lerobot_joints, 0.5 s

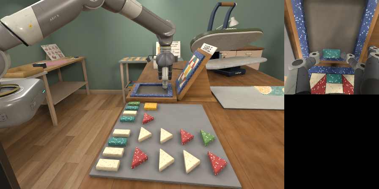R joints -16 54 0 61 -22 76 -70, 740 201 58, 0 0 -100, 42 91 0, 52, tips 0 -39 176, 30 114 166, 0 36 178, -30 111 167. Torso joints 790. Base. Camera 365 -609 340, 26 89 -36, 95 -30 -4
{"j1.pos": -16.4, "j2.pos": 54.5, "j3.pos": 0.2, "j4.pos": 61.0, "j5.pos": -21.8, "j6.pos": 76.3, "j7.pos": -70.1, "grip.pos": 34, "thumb_x.pos": 0.0, "thumb_y.pos": -38.7, "thumb_z.pos": 175.8, "index_x.pos": 30.3, "index_y.pos": 113.8, "index_z.pos": 166.1, "middle_x.pos": 0.0, "middle_y.pos": 36.3, "middle_z.pos": 177.9, "ring_x.pos": -30.3, "ring_y.pos": 111.4, "ring_z.pos": 167.0, "t1.pos": 790.3, "forward.pos": 0.0, "left.pos": 0.0, "turn_left.pos": 0.0}

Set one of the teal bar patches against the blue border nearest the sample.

{"j1.pos": -16.3, "j2.pos": 54.9, "j3.pos": 0.2, "j4.pos": 61.0, "j5.pos": -21.6, "j6.pos": 75.8, "j7.pos": -70.0, "grip.pos": 24, "thumb_x.pos": 0.0, "thumb_y.pos": -35.8, "thumb_z.pos": 175.1, "index_x.pos": 30.3, "index_y.pos": 114.8, "index_z.pos": 165.0, "middle_x.pos": 0.0, "middle_y.pos": 32.3, "middle_z.pos": 177.9, "ring_x.pos": -30.3, "ring_y.pos": 111.6, "ring_z.pos": 166.9, "t1.pos": 790.3, "forward.pos": 0.2, "left.pos": 0.0, "turn_left.pos": 0.0}
